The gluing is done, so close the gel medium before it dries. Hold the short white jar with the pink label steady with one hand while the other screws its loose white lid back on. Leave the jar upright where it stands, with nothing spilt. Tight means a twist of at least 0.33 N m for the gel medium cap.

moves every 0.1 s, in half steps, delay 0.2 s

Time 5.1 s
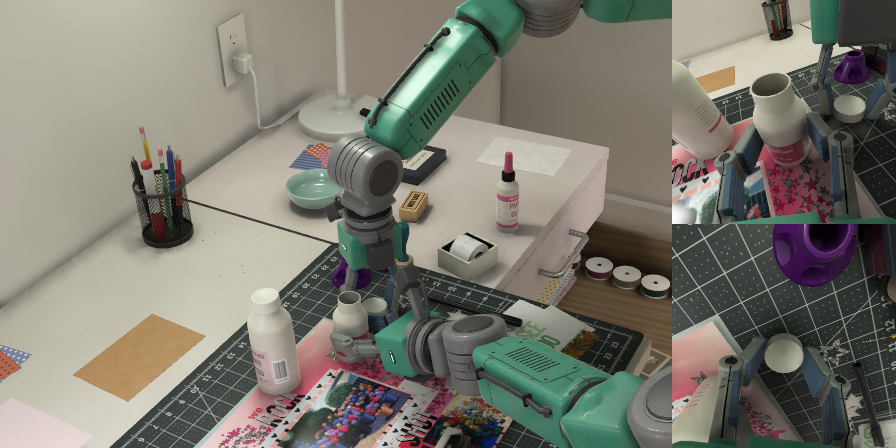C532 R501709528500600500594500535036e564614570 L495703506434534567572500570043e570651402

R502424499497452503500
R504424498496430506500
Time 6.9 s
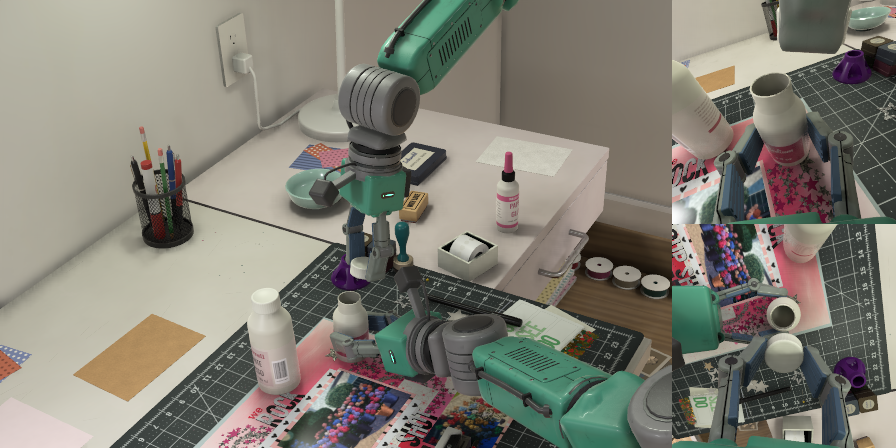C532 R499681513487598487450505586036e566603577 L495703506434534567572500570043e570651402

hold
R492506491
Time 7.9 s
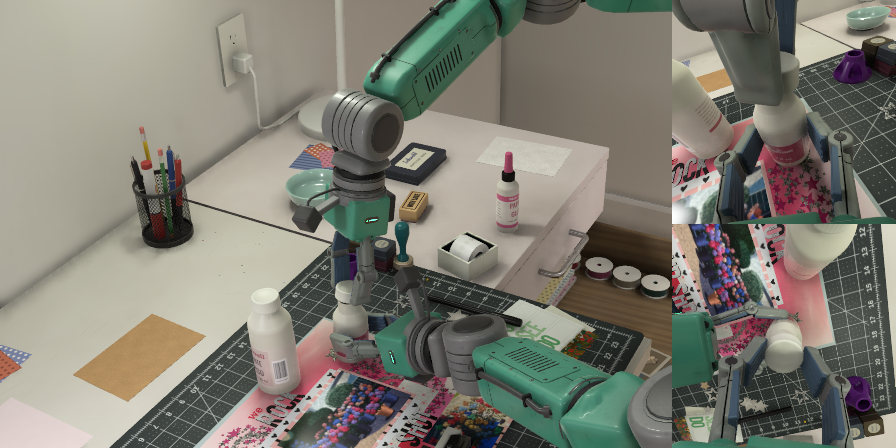C532 R494687508487598487450505587036e564609568 L495703506434534567572500570043e570651402

R502502499505500496500
R502504499511500491500
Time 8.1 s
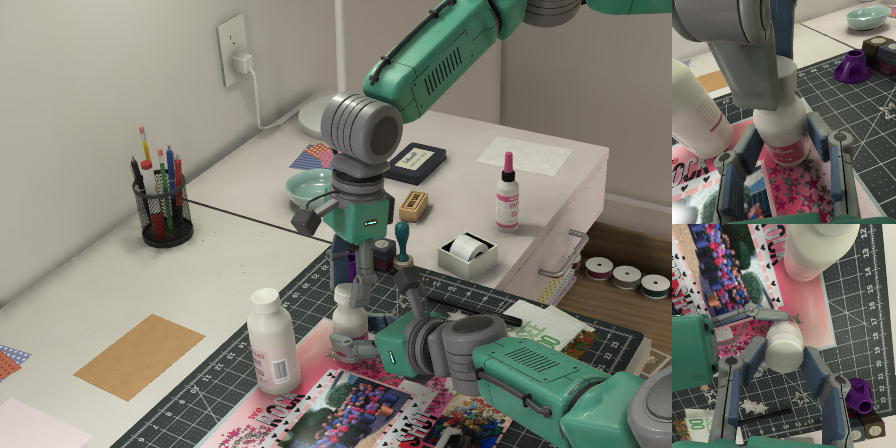C532 R494687508487598487450505587036e564609567 L494703506434534567571500570043e570651402

R502502499514500487500
R500498496514500487500e503550437 Le502504504
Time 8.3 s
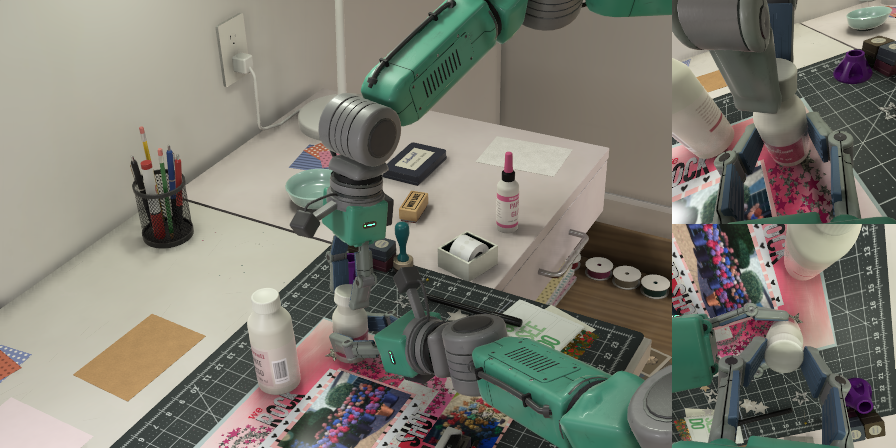C532 R494688508489599488450505587036e564610565 L494703506434534567571500570043e570651402

R502500499511500491500e506560449
R506504504507500495500
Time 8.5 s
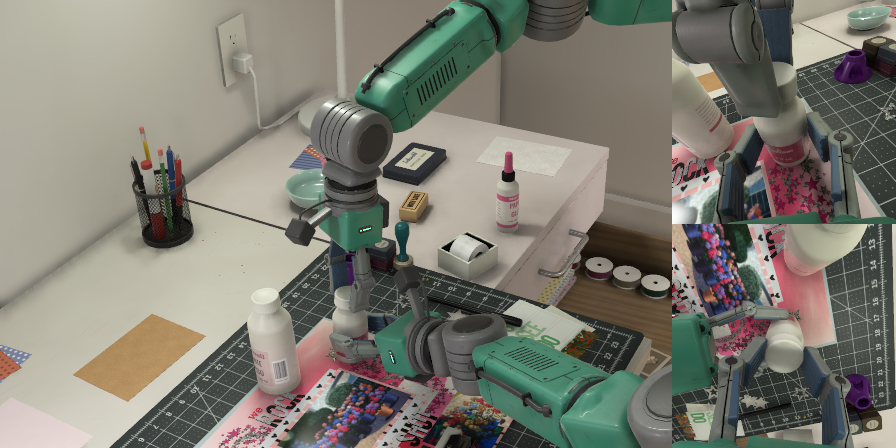C532 R494688508494600493450503587036e564612559 L494703506434534567571500570043e570651402

hold
R505496502500500500500
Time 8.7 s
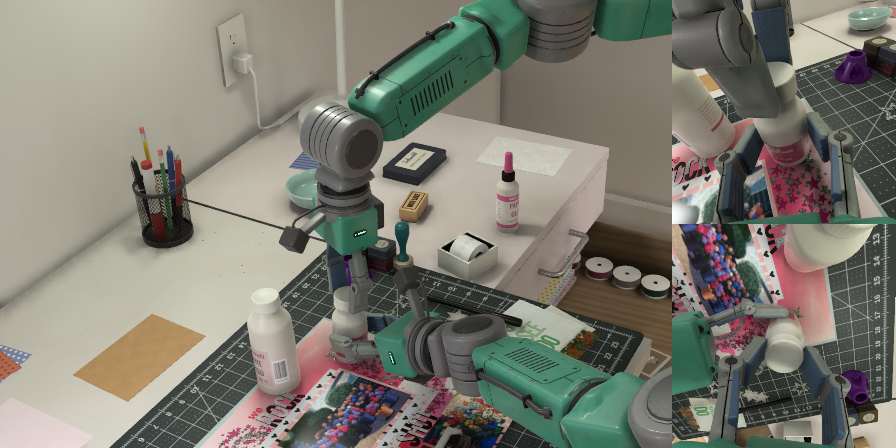C532 R493689507498600498450501587036e565618555 L494703506434534567571499570043e570651402

hold
hold
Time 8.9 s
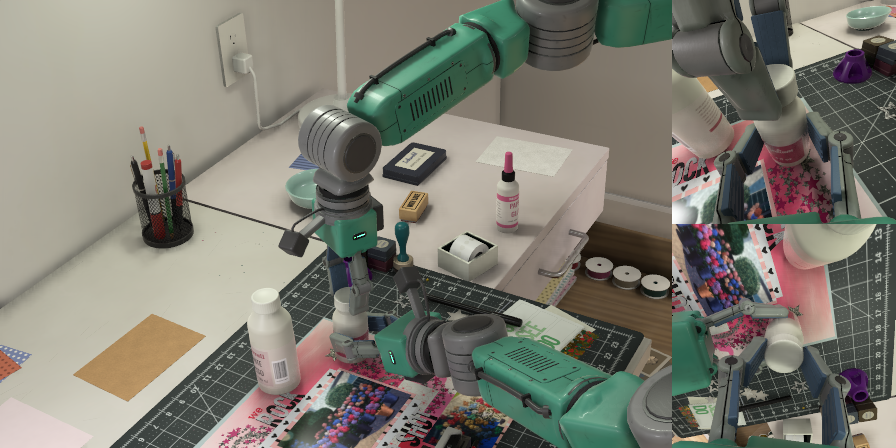C532 R493689508498600499450500587036e565619554 L495703506434534567572500570043e570651402

hold
hold
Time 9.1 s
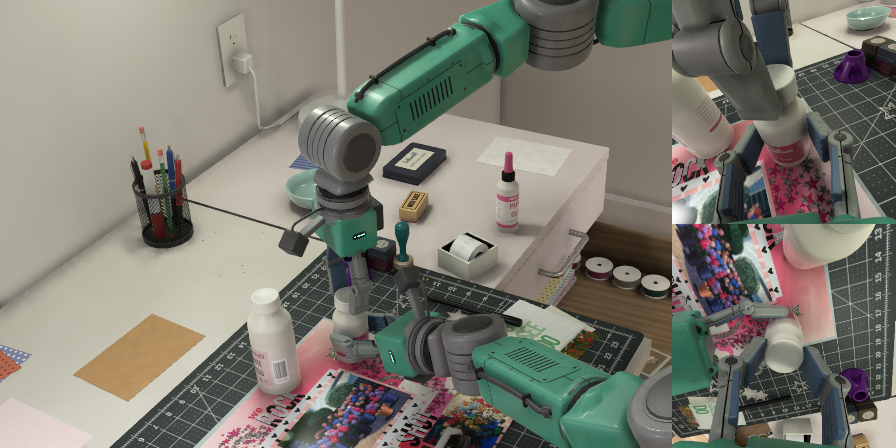C532 R493689508499600499450500587036e565619554 L495703506434534567572500570043e570651402

hold
R506496504
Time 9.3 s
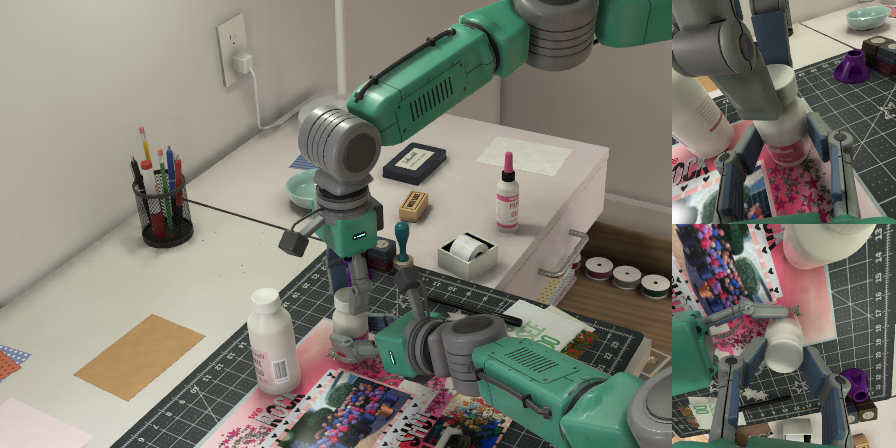C532 R493689507499600499450500587036e565619554 L495703506434534567572500570043e570651402

hold
hold
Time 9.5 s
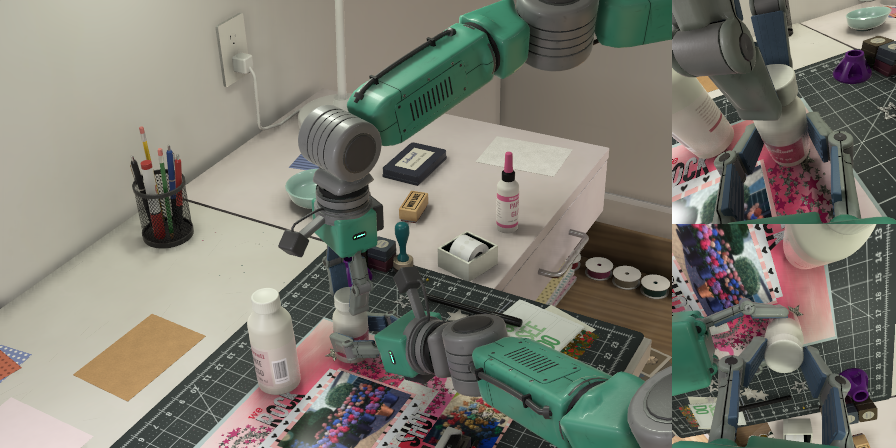C532 R493689507499600499450500587036e565619554 L495703506434534567572500570043e570651402

hold
R505498502499522498500
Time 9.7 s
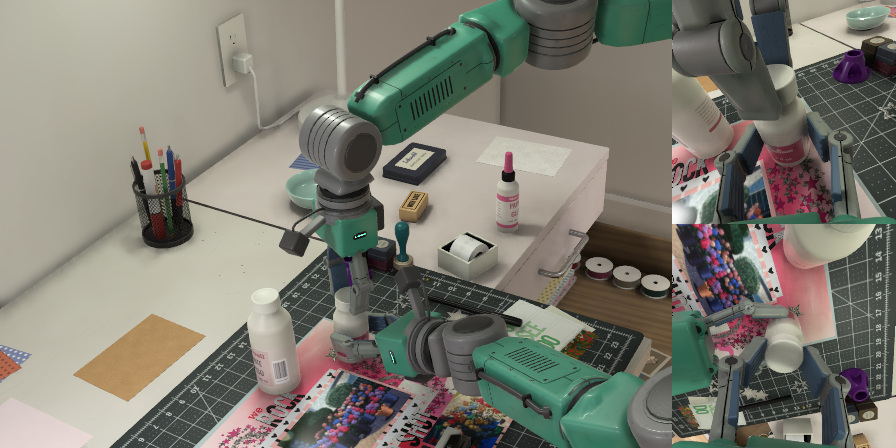C532 R494689508498600499451500587036e565619555 L495703506434534567572500570043e570651402

R505498502499548498500
R504498500499576498500
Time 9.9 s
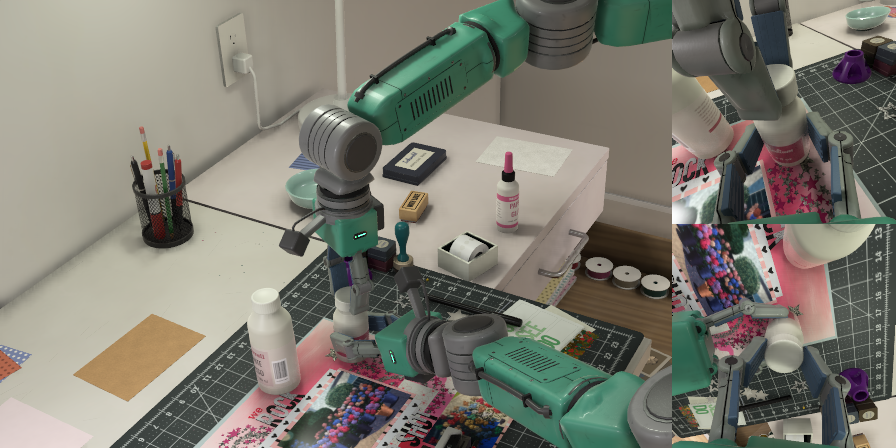C532 R494689508498600499451500587036e565619555 L495703506434534567572500570043e570651402

R504498500499598498500e502510490
R504498500497608499500 Le498500505
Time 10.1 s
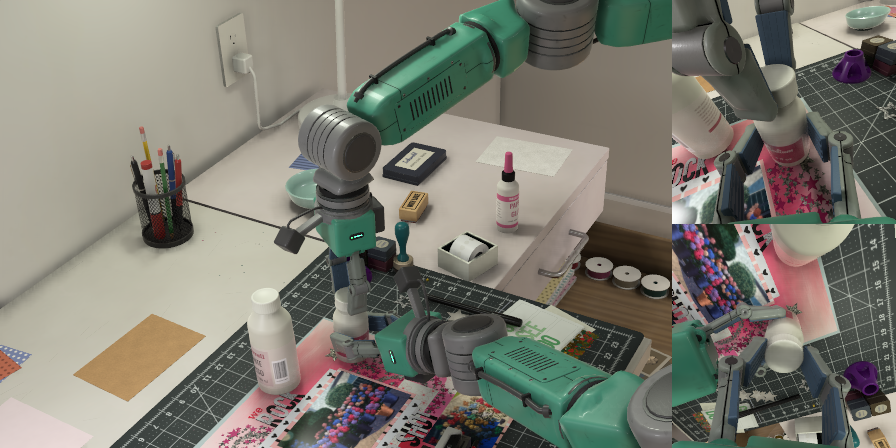C532 R494689508499600499466501594036e565619554 L495703506435534567572500570043e569651402

R505498502497610499500e500510489
R504498500497608499500
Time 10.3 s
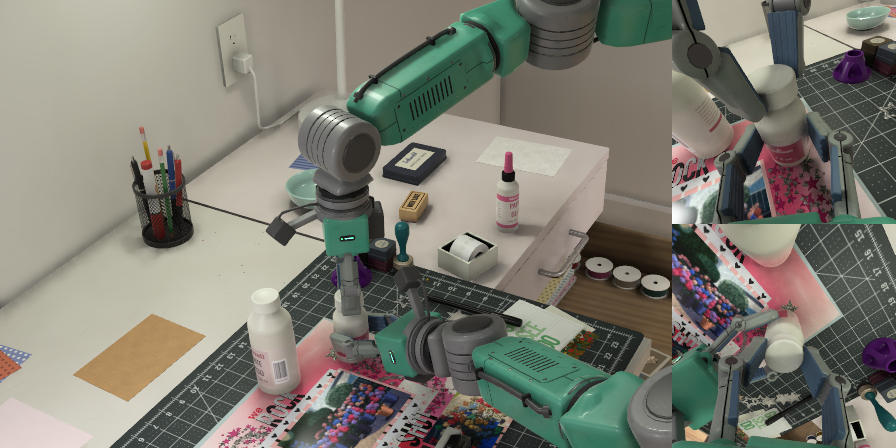C532 R493689507499600499500501600036e565619554 L495703506435534567572500570043e569651401

R507502501497610499500
R504496500499610498500
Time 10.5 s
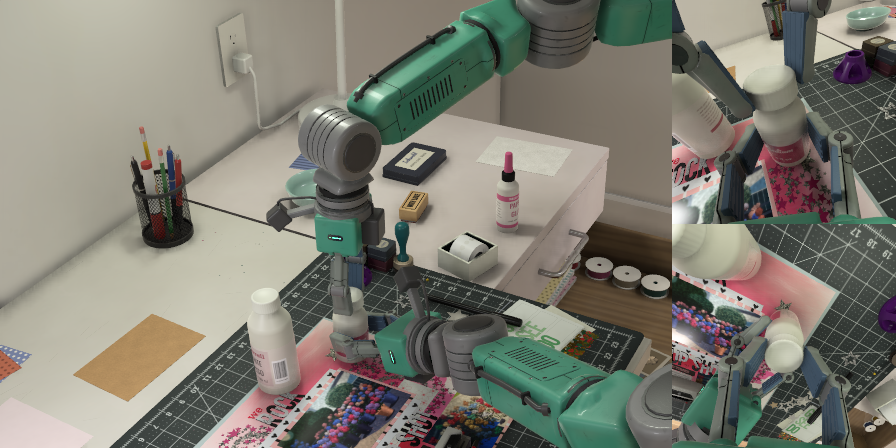C532 R493689507498600499539501592036e565618554 L494702506434534567572500570043e569650402

R503498501497610499500e502510486
R503498501497610499500
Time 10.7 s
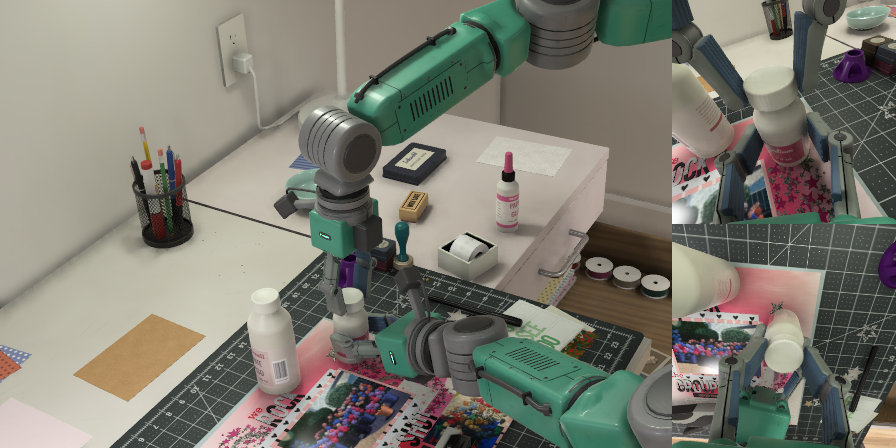C532 R494689507499600499572502569036e565618554 L495703506434534567572500570043e569651402

R503498503497610499500
R503498503497610499500
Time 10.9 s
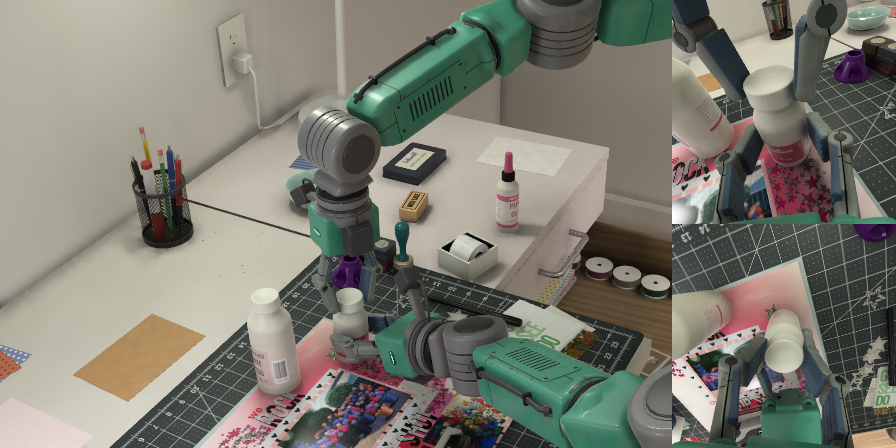C532 R493689507499600499594501535036e565618553 L495703506434534567572500570043e570651402

R503498501499610498500e501510488
R503498501499610498500
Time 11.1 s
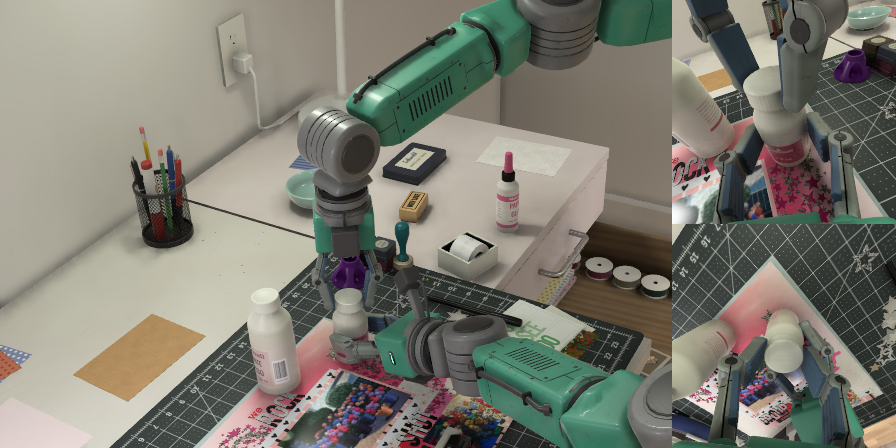C532 R493689507499600499600501496036e565618553 L495703506434534567572500570043e570651402

R503498501499608498500
R503496503498610501500 L503494501
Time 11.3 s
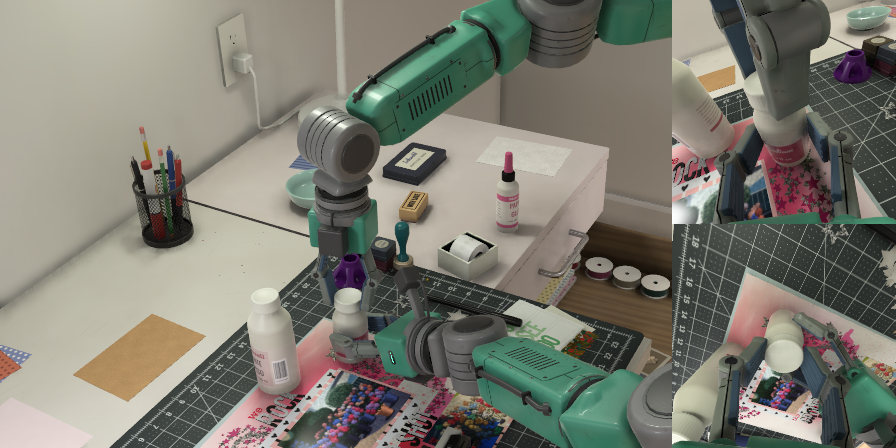C532 R493689507499600499590500457036e565618552 L494703506434534567571500570043e569651402

R503498503498610501500e501510493
R504498505497610499500
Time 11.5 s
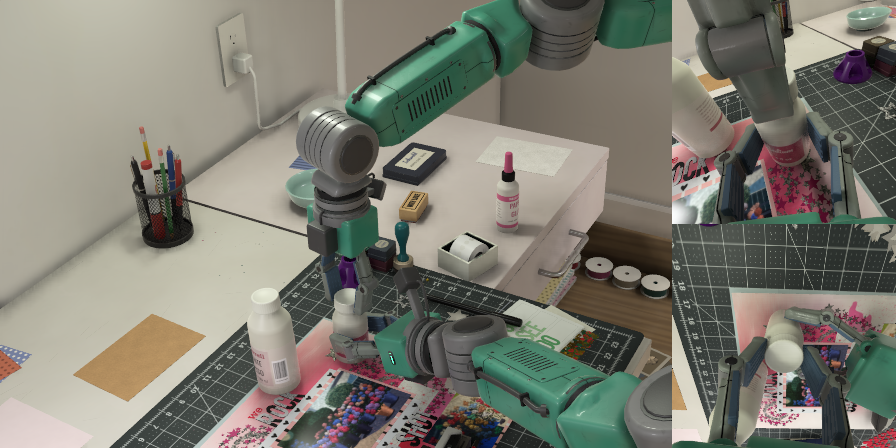C532 R493689507500600499566500425036e565618551 L494703506434534567571499570043e569651401

R504498505499610498500
R504500505499610498500
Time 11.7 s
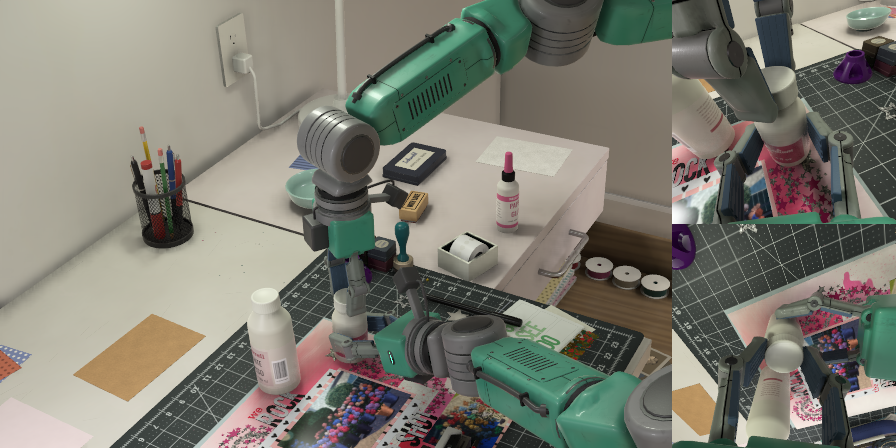C532 R493689507499600499532499405036e565617552 L494703506434534567572500570043e569651402

R503498503500610500500
R503498503500610500500e501508493
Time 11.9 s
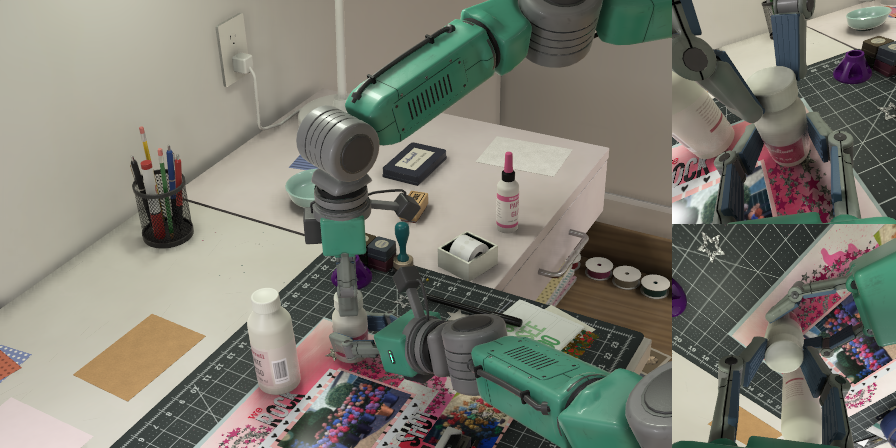C532 R493689508499600499492499400036e565617552 L494703506435535567572499570043e569650402

R504498505498610501500 Le503508501
R506498504497610499500e499510494
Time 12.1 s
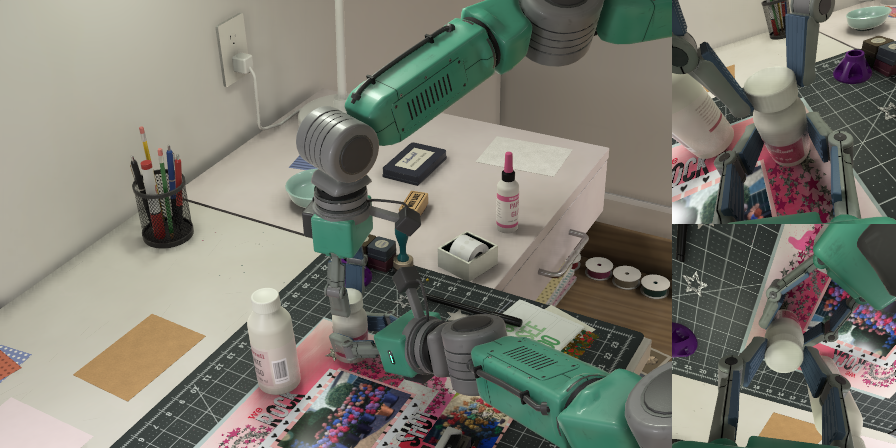C532 R493690508499600499453499412036e565616552 L494703506435534567572499570043e569650402

R503498503499610498500
R506502504499610498500
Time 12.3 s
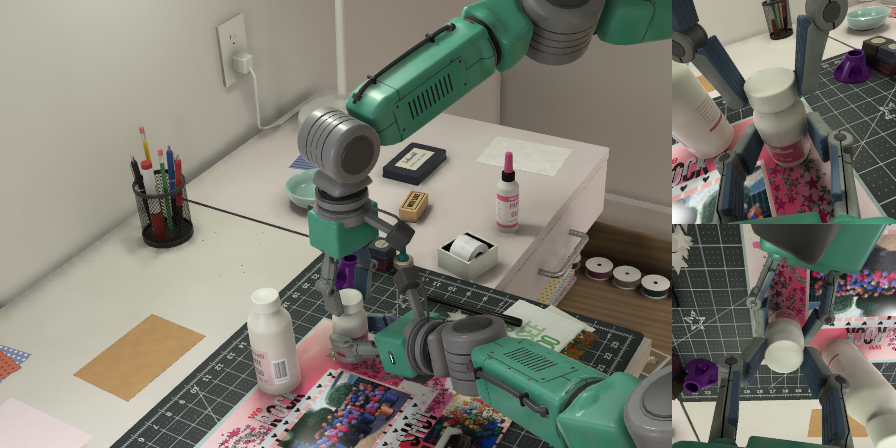C532 R493690508499600499422498437036e565616552 L495703506435534568572499570043e569651401

R506498504499610498500
R506498504497610499500
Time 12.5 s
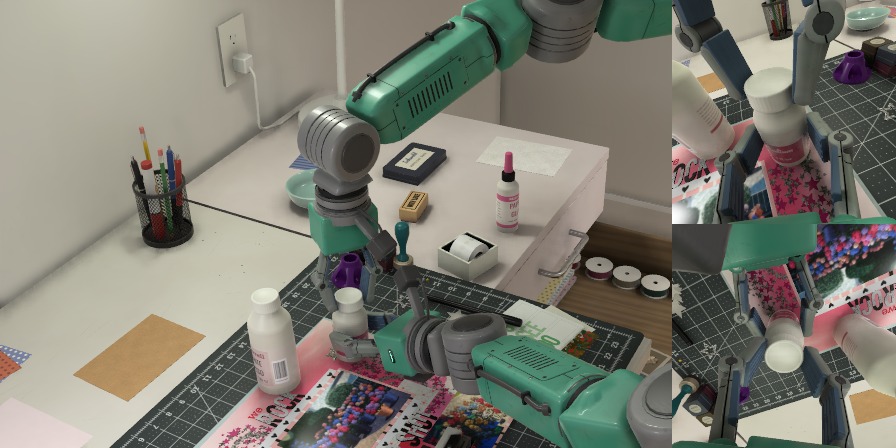C532 R493690508499600499404499473036e565616552 L495703506435535567572500570043e569651402

R505498502499604498500e501510493 Le502504504
R505498502500572500500
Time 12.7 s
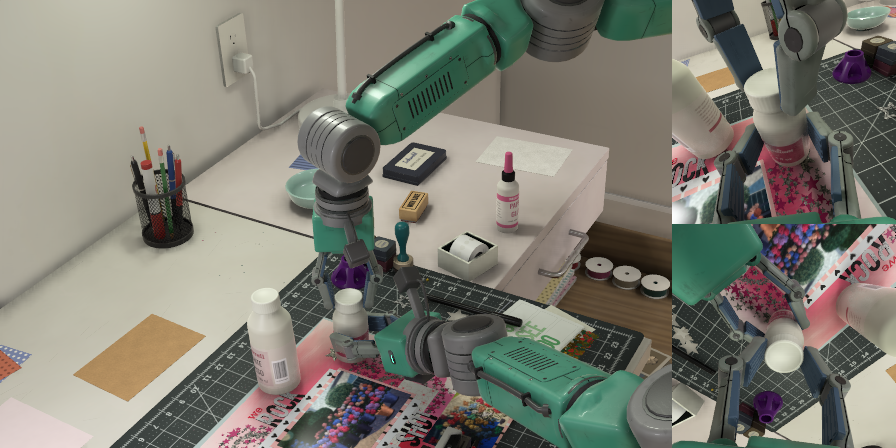C532 R493690508499600499401499513036e565615552 L495703506435534567572500570043e569651402

R505498502500540500500
R505498502500522500500
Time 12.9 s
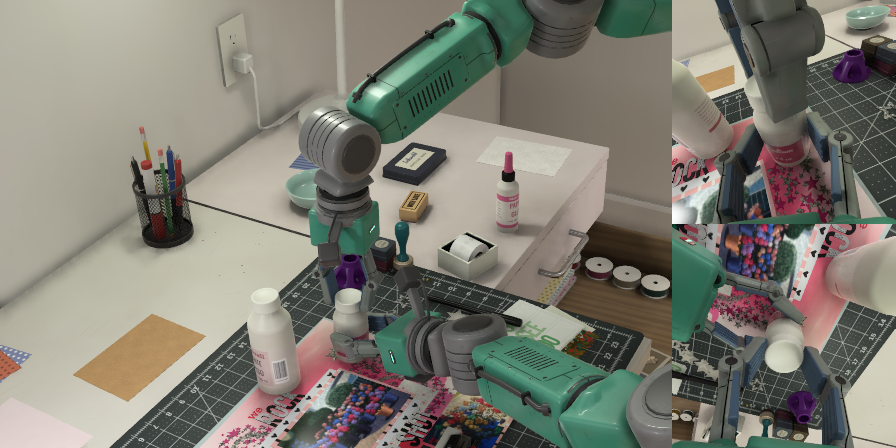C532 R493690508499600499413500549036e565614552 L495703506435535567572500570043e569651402

R505498502500520500500
R505498502500520500500
